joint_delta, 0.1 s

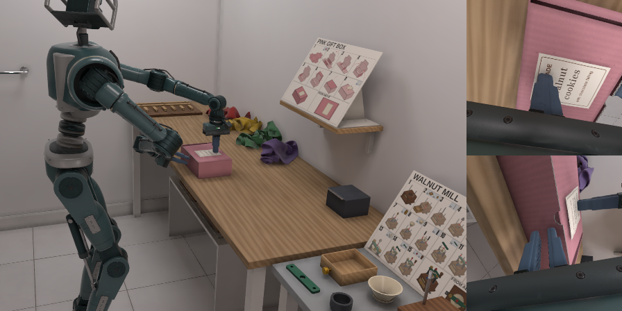R joints 50 17 -110 104 -21 -89 18, 424 -3 854, 90 7 -42, 42 2 91, 12. L joints 75 0 -90 47 79 -79 -40, 562 7 887, 0 -1 -100, -100 -5 0, 0. Torso joints 461. Base. Camera -95 -1883 1586, 34 88 -34, 94 -35 6

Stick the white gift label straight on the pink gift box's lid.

R503501504494504509499500 L496516492537498505523500 B500500500
